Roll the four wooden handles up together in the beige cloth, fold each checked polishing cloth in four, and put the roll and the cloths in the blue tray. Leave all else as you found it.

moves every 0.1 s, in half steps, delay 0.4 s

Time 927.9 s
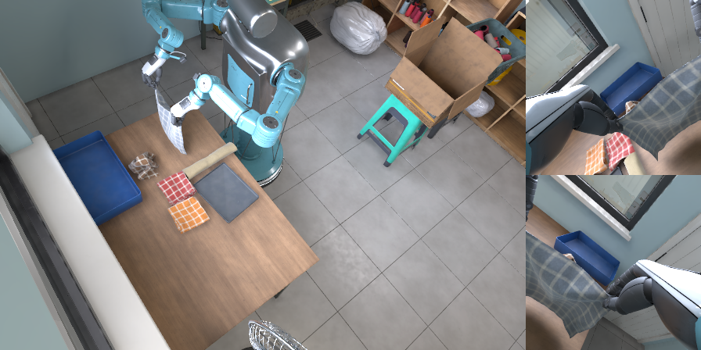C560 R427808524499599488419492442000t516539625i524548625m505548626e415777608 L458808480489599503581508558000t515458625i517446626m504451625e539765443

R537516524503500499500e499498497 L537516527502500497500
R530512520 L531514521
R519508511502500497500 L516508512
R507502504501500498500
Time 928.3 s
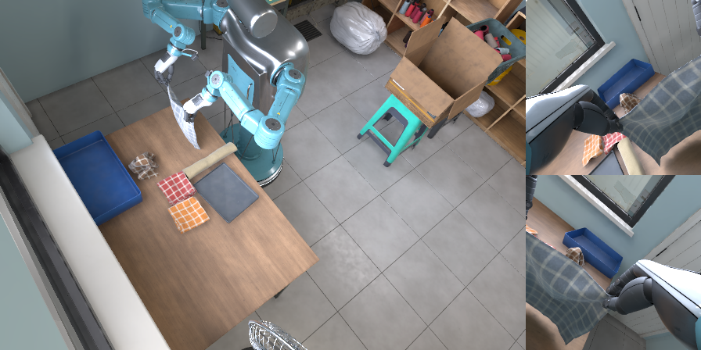C560 R437812531500599489419493442000t516539625i524548625m505548626e415778610 L469811487490599503581506558000t515458625i517446626m504451625e540766443

hold
L500500500
hold
R498502496 L498502499
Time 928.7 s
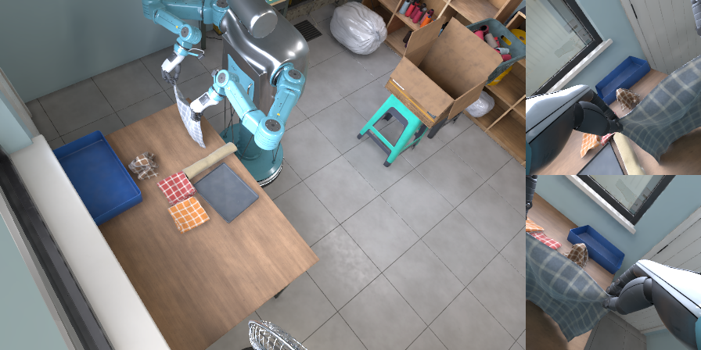C560 R442813534501599490419495442000t516539625i524548625m505548626e415779609 L473813490491600504581505558000t515458625i517446626m504451625e540766443

R491506492 L491506495e500498500
R484510488 L486510489499502502500e503500499
R479510488499500502500 L481510486
R479510485 L479512485498500503500
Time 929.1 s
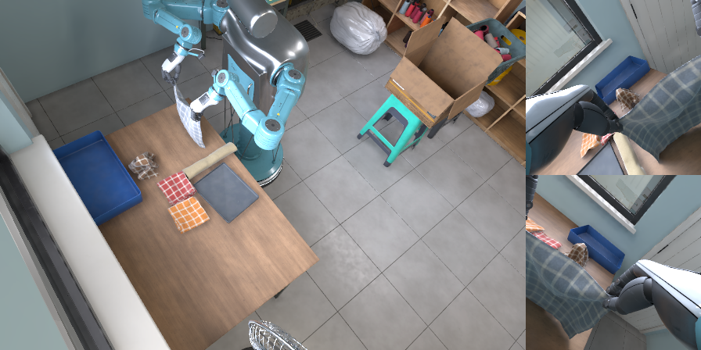C560 R441814534501599490419495442000t516539625i524548625m505548626e415779609 L473813490491600504581505558000t515458625i517446626m504451625e540766443

R477510484499500502500 L479512485
R475512483498500503500 L475510483500500504500
R474510482 L474510482
R472510481498500503500 L471510478498500503500
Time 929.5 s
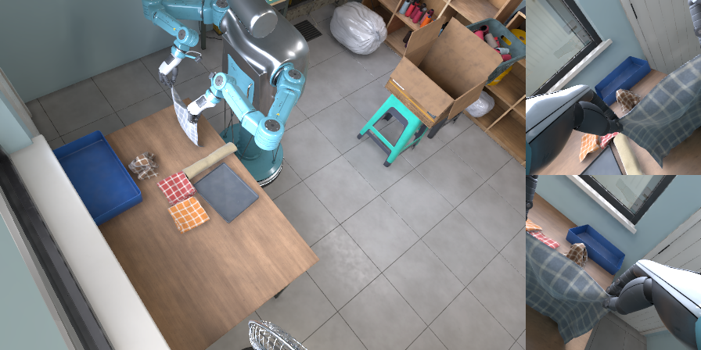C560 R438816531500599490419494442000t516539625i524548625m505548626e415781609 L469816488490599503582506557000t515458625i517446626m504451625e540767443

R470512477498500503500 L469512479
R468514476495500504500 L467514478497500505500
R466514475495500504500 L466516475497500505500
R465516477497500505500e501504498 L466516475497500505500e492506502
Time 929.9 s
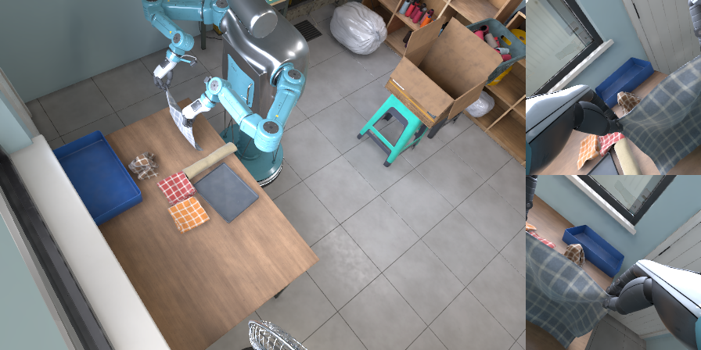C560 R432818527498599489419492442000t516539625i524548625m505548626e415782610 L463818483488599503581509557000t515458625i517446626m504451625e540770442

R463518476497500505500 L464518474497500505500
R464520474494500506500 L464518474496500507500
R464522474494500506500 L464522474496500507500
R463522473496500507500 L463520473496500507500
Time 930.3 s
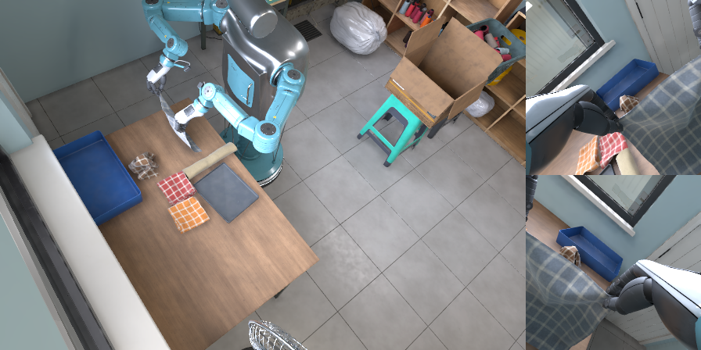C560 R424821522495599486419488442000t516539625i524548625m505548626e415784609 L456821478485599501581512557000t515458625i517446626m504451625e538772443

R462522474497500505500 L463522473494500506500
R463522476496500507500 L463522476494500506500
R469522479494500506500 L469524479496500507500
R478526482494500506500 L477526484496500507500e492512505
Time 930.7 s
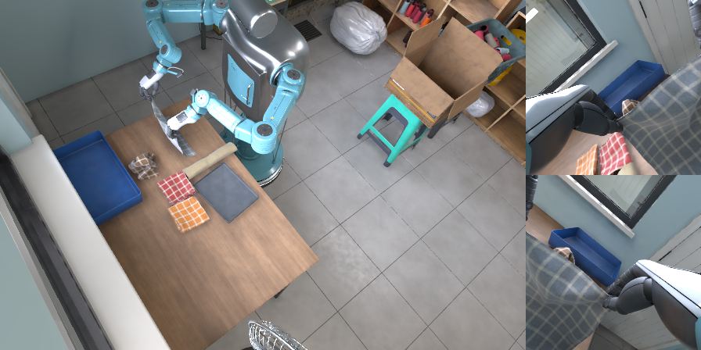C560 R416826516491598483420483443000t516539625i524548625m505548626e415787608 L448825472481598498581517557000t515458625i517446626m504451625e536776443

R484530488494500506500 L486530489496500507500
R490532494496500507500 L491532492496500507500
R495534497496500507500 L494536494496500507500
R497534498494500506500e503516502 L497532498496500507500
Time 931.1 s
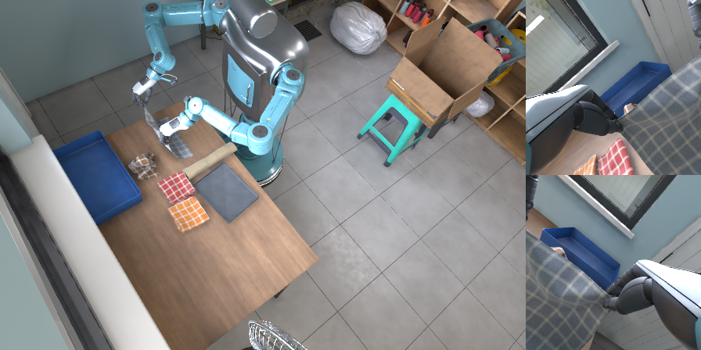C560 R409831511487597480421478443000t516539625i524548625m505548626e416790606 L441831468477597494580522556000t515458625i517446626m504451625e533779445

R498532499494500506500 L500530500496498507500
R500528500495500509500 L500528500495500509500
R502528501495500509500 L502528501495500509500
R502524501496500507500 L502526501496500507500
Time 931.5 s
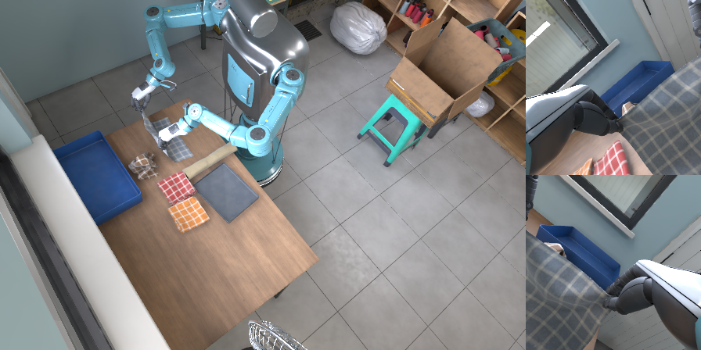C560 R408838510483596477422473444000t516539625i524548625m505548626e417794606 L439838466472596491579528555000t515458625i517446626m504451625e533784445

R502514501
L500504500
R500500500 L500500500
hold
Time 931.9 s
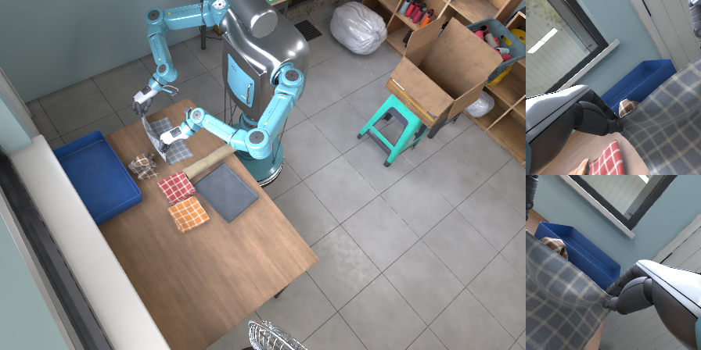C560 R408844510477594474424466445000t516539625i524548625m505548626e418799607 L439843466467594488577534554000t515458625i517446626m504451624e534790446

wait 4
R506504506497500501500 L507504504497500501500
R512510512495500504500 L516510508496500502500e503504499
R514514515496500507500 L520514510497498505500
R517516515496500507500 L522516511496498507500
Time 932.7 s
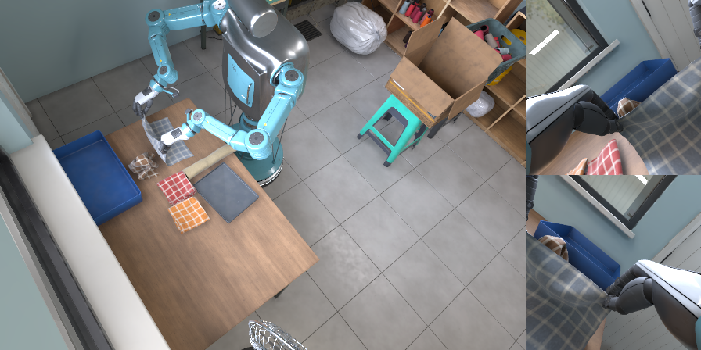C560 R408844510477594474424466445000t516539625i524548625m505548626e418799607 L439844466467594488577534554000t515458625i517446626m504451624e534790446

R519516514494500506500 L523518512494500506500
R523520516494500506500 L523520512494500506500
R524522519494500506500e507516511 L525524517496500507500
R525526517496500507500e506518509 L526526518495500509500
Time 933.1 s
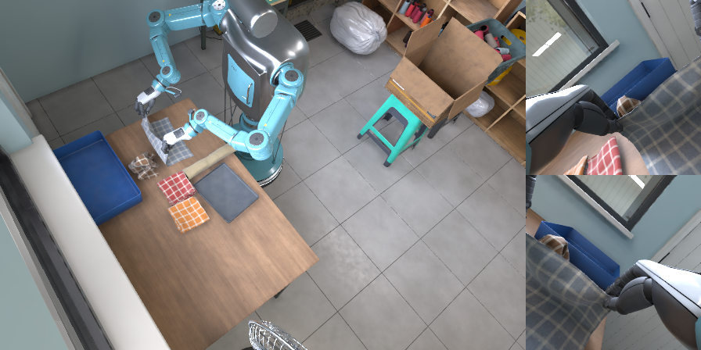C560 R410846512474592471425462446000t515539625i524548625m505548626e419802610 L442846468464592485575538554000t515458625i517446626m504451624e535792446

R526528518495500509500e511524509 L526528518493500508500
R529530518495500509500e514526508 L527530517493500508500
R528532519493500508500e514526508 L528530519495500509500
R526532518493500508500 L528532519495500509500
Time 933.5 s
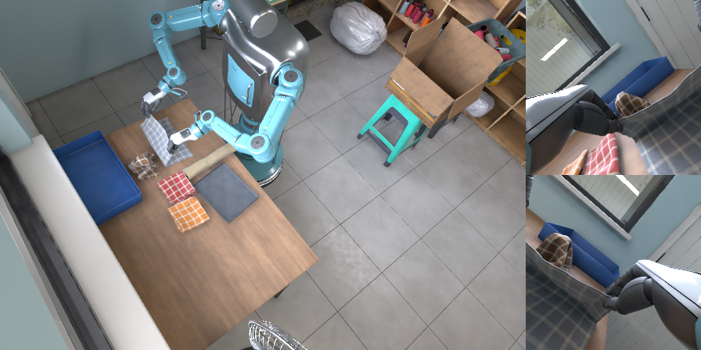C560 R415850516470590467427456448000t515539625i524548625m505548626e421806612 L447851471460590482573543552000t515458625i517446626m504451624e538798446

R525532517495500509500 L525532517495500509500
R525528517495500509500 L523530516495500509500e504526509
R523528516495500509500 L523528516494500506500
R519526514496500507500 L519526514494500506500
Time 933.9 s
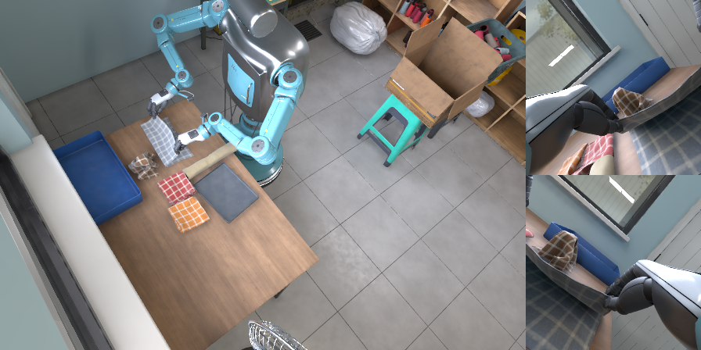C560 R420857520465586463430450450000t515539625i524548625m505548626e423812614 L453857475454586478570550550000t515458625i517446626m504451624e540804447

R518524513496500507500 L518524513496500507500
R515522509494500506500 L517522510496500507500
R514522508495500504500 L515520509494500506500
R513518510497500505500 L511518509497500505500
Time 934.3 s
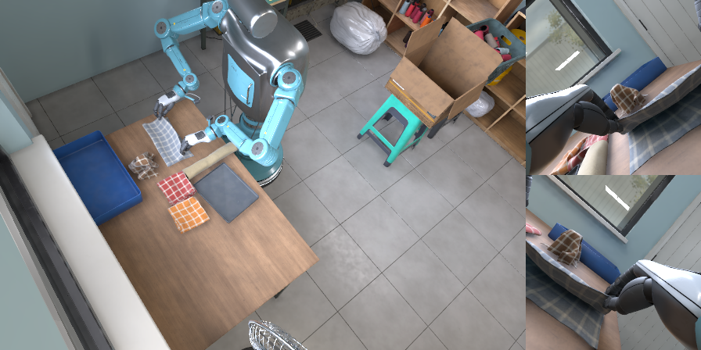C560 R425863523459582460433444452000t515539625i524548625m505548626e427817616 L458863478450583474568556548000t515458625i517446626m504451624e541810449

R508510507 L506510506
L503504502
hold
hold
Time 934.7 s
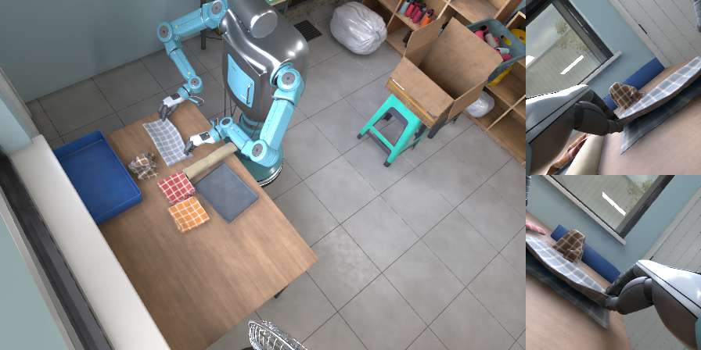C560 R428867525456579457435439454000t515539625i524548625m505548626e429821616 L461867480446579472565561546000t515458625i517446626m504451624e542814452

hold
hold
hold
hold
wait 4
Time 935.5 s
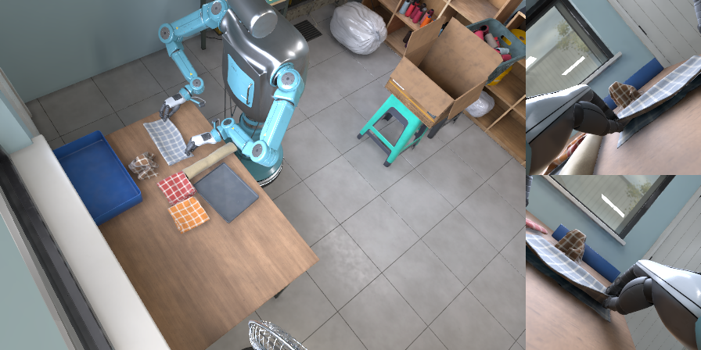C560 R429868526455578457436438454000t515539625i524548625m505548626e430821616 L462868481445579472564561546000t515458625i517446626m504451624e543815452

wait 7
R502500501499500502500 L502500501496500502500
R502502501497500505500 L505502503495500504500
R503502502496500507500e503502495 L507502504496500507500
R503502502497500505500 L504502505496500507500
hold
hold
hold
hold
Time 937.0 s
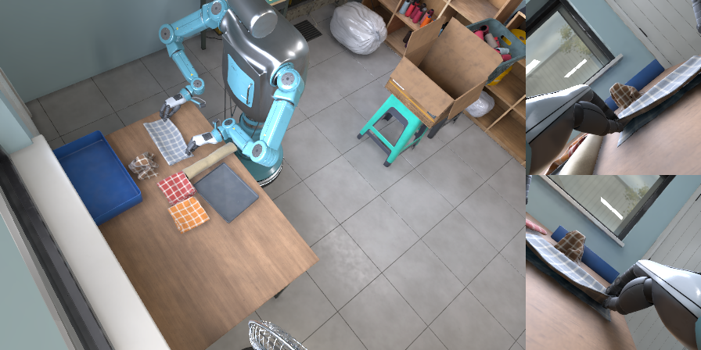C560 R429868526452576455438435456000t515539625i524548625m505548626e430822616 L463868481442575469562565544000t515458625i517446626m504451624e543816453

R500500500499500502500t502521492i495488495m499494497 Lt502480492i503516494m501503498
Rt501510496i497497498m499502498 L501500498t501491496i504507497m500497499
Rt501496499i500510501m499513501 Lt500506499i503494500m500489501
Rt502490500i502514501m500516501 Lt499512499i501489499m500486501
Rt502489500i500516500m501513500 Lt499513499m500488501
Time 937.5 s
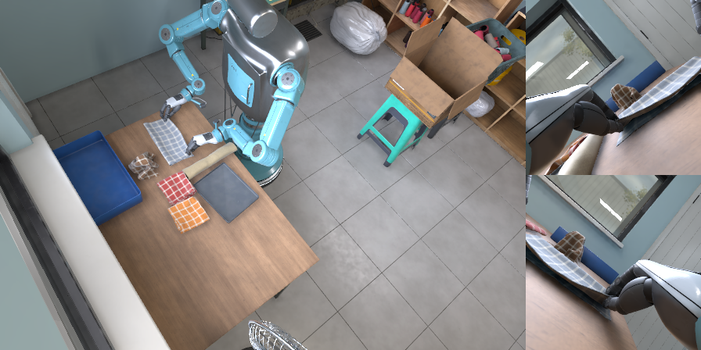C560 R429868526452576455438435456000t515539625i524548625m505548626e430822616 L463868482442575469561566544000t515458625i517446626m504451624e543817453

Rt500493500i500508499m500506499 Lt499509500m500494501
Ri500502499m500501499 Lt500503500i500498500m500499500
Ri500499500m500499500
R500500500498502499500 Lt500499500i500501500
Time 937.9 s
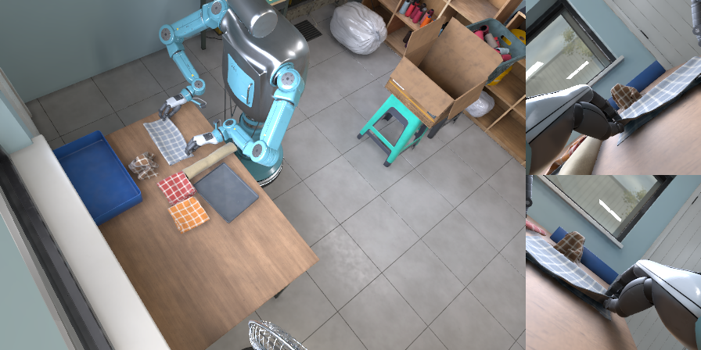C560 R429869526452575455439434456011t515534624i521559626m504561626e430822616 L463868481442575469561566544010t516465624i521440625m504440625e543817453

hold
R501500498500500500500
R502498501 L502500501
R507498504 L506500506
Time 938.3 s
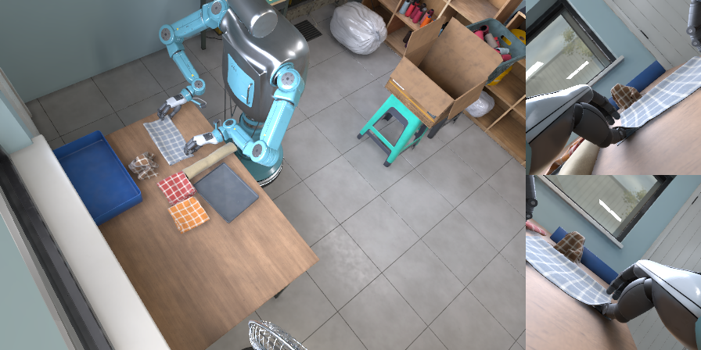C560 R429868526452575455438434457019t515530624i521564625m504563625e430822616 L463868481442575469561566544019t515470624i521436625m504437625e543817453

R511498509 L511498509e498500499
R514498511 L513496513502500501500e498498499
R516496512502498501500 L515496514
R518492513503498499500 L518494516501500498500
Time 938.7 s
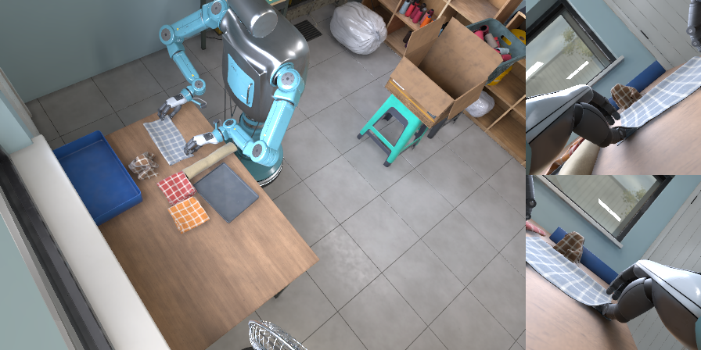C560 R430868526452575455438434457019t515530624i521564625m504563625e431823616 L463868482442575469561566544018t515470624i521437625m504437625e543817453

R518490516504500498500 L521490515503500495500
R517484515504500493500 L518484513504500493500
R514480511505500491500 L514480511505500491500
R509478508506500490500 L510478506508500491500
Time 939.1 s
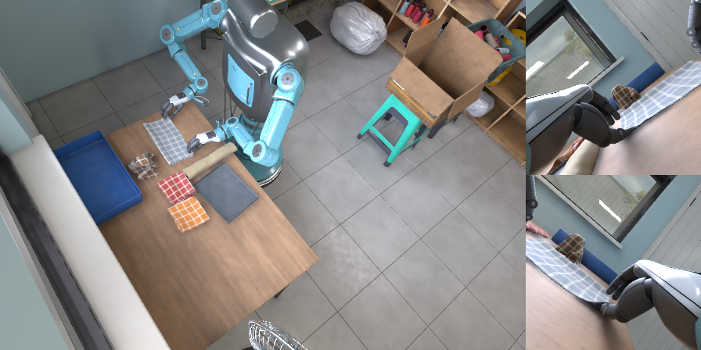C560 R434867529452576455439435455019t515530624i521564625m504563625e431823617 L467867485442575469562565544018t515470624i521437625m504437625e543817453

R506476506509500489500e487484499 L507476504509500489500
R505474503509500489500e486482496 L504474505507500488500
R503476502508500491500 L503476502506500490500
R502478501505500491500 L502478501505500491500
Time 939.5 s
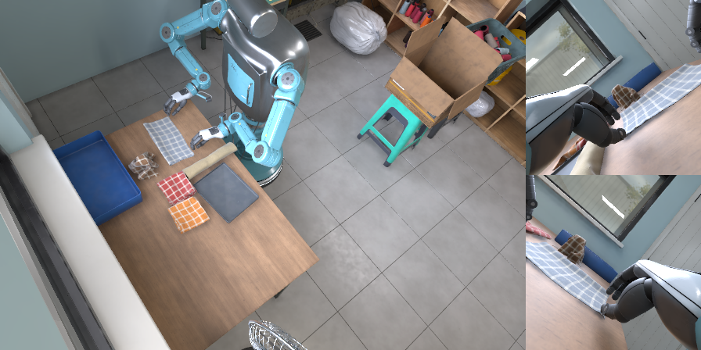C560 R437864532457580458435440453019t515530624i521564625m504563625e430821620 L470864487447580473565559547018t515470624i521437625m504437625e545815451

R502480501504500493500 L500480500506500494500e495482492
R500488500
L500496500501500498500
hold
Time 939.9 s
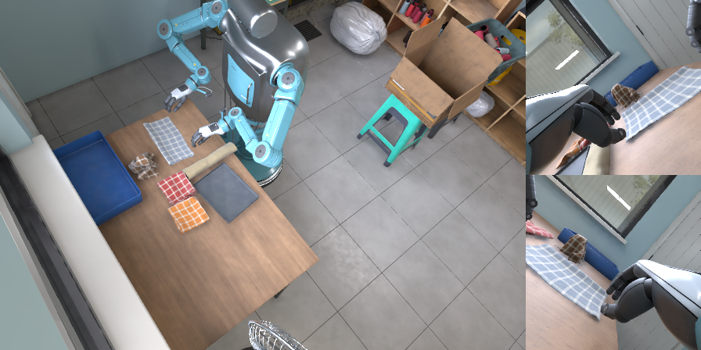C560 R438859532463585463431448450019t515530624i521564625m504563625e428818619 L471859488453585477570552550018t515470624i521437625m504437625e545812449

hold
R500496496504494498500t500497500i500503500m500504500 L498496496
R501492491507486497500t500491500i500509500m500510500 L494494494499498502500
R499490490507482497500t500489500i500511500m500511500 L494494491496498502500
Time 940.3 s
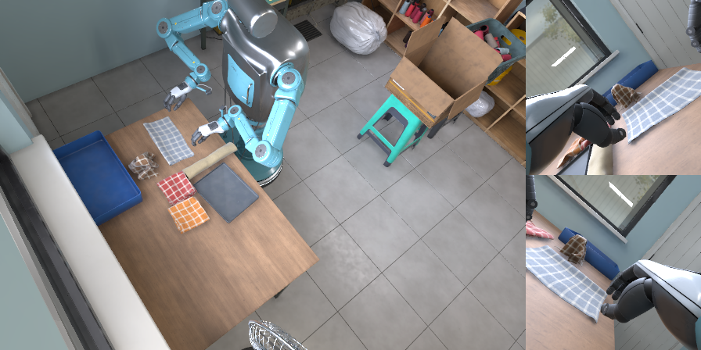C560 R438857532464586464430449449019t515530624i521564625m504563625e427817619 L471857488454586479571550551018t515470624i521437625m504437625e545810448

R499490490505480496500m500508500 L494494491
R498490487505478496500 L494492491497498501500
R499492486507478497500 L492492490499498502500
R498492485509478496500 L492494490498498503500
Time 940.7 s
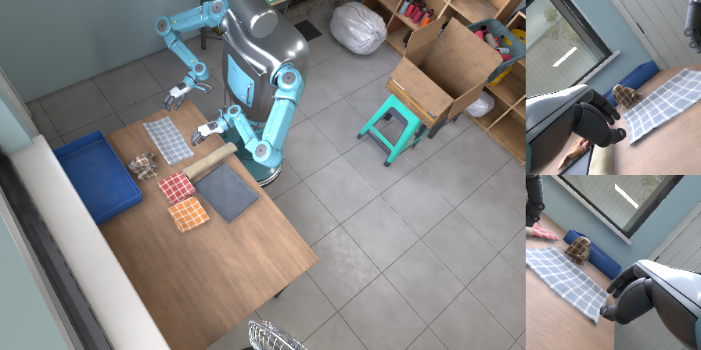C560 R438856531469588464434453442034t515522624i521571625m504572625e426814621 L470856487454586477570551551018t515470624i521437625m504437625e544810448

R498492485508476495500e484462504 L493494489496498502500
R498492485508474495500 L491494488
R497494482510472495500 L489492487497498501500
R498494480510470495500 L489492487496498502500
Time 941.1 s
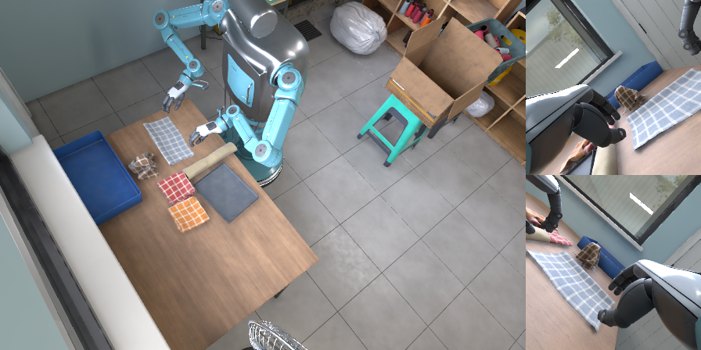C560 R438854528477591464443458430042t515518624i521575625m504575625e423808623 L469854485453585475568553550018t515470624i521437625m504437625e544809448

R496494479510470495500 L488494486496498502500
R497496477511468493500 L486496485496496502500e493492500
R498496476511466493500 L486496485496496502500e490492501
R497496475512466496500 L486498485496498502500e493496500
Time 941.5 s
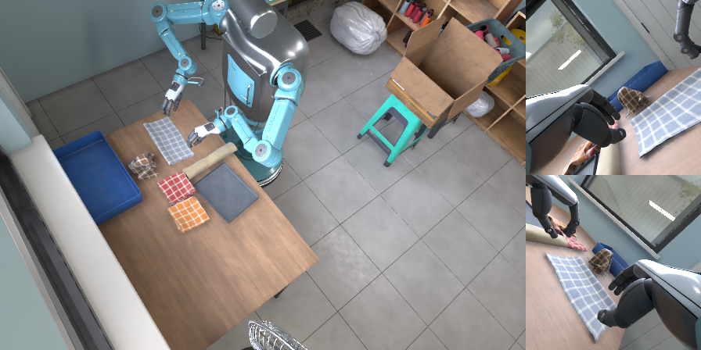C560 R438853524487594467458465417042t515518624i521575625m504575625e420800623 L467853482452584473567555550018t515470624i521437625m504437625e544808448

R498500473512466500500 L485500486496498502500e495498501
R497500470511466502500 L485500486496496502500e493500503
R497502470512464503500 L485500486496496502500e493500503
R499506471512464503500 L486502485496496502500e495500501
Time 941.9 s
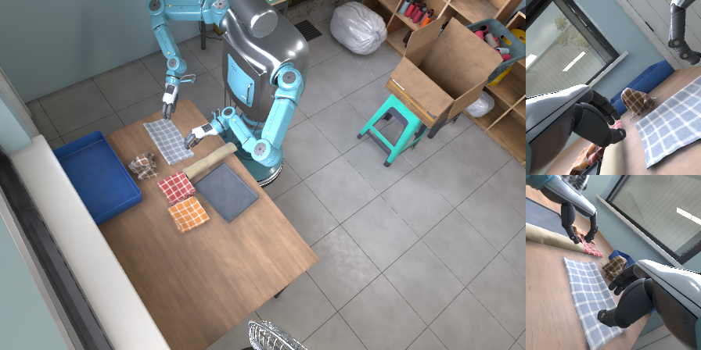C560 R438852519498596474478474406042t515518624i521575625m504575625e417791620 L464852479452582469565557550018t515470624i521437625m504437625e543807448

R498506468511466505500 L486502485496496502500e495500501
R499508471510468503500 L488502486e495500501
R496508472510470503500 L488502488497498501500
R493506477507478504500 L490500489496498502500
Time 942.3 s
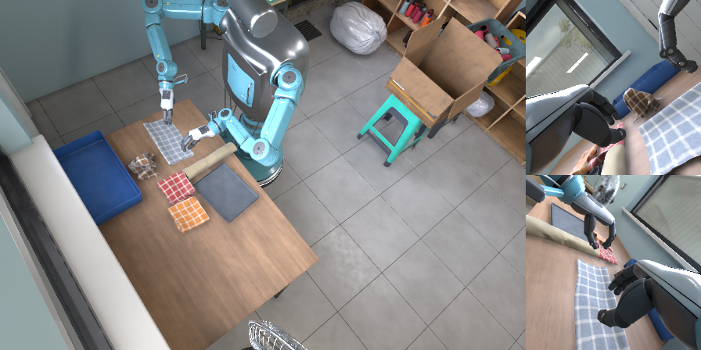C560 R438853513502598482505482402042t515518624i521575625m504575625e415778607 L460852475451580465563560550018t515470624i521437625m504437625e541807448

R494502482505486503500e531452433 L491500492e500502500
R501504491504488500500e517484464 L491500495497498501500e495500501
R501506491504488500500e509502477 L494500494
R498510487506486501500e509504477 L492502493
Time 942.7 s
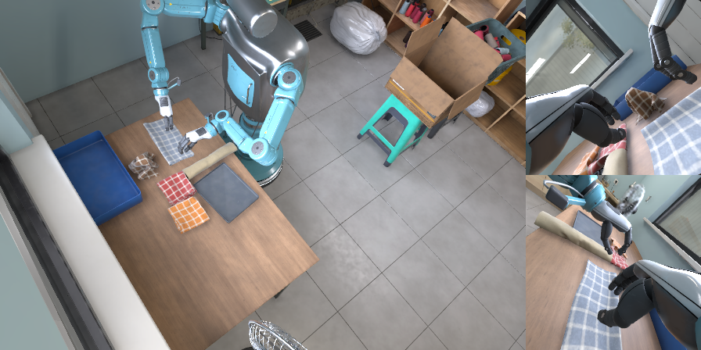C560 R437855507502599489526489404042t515518624i521575625m504575625e420759586 L458852472451579463561562550018t515470624i521437625m504437625e540807449

R500512484508480502500e512508468 L488504488499498502500
R499516483510476503500e513516463 L485504486497496501500
R497514482509478505500e514514466 L484502488497496501500
R498514485507480504500 L484500488
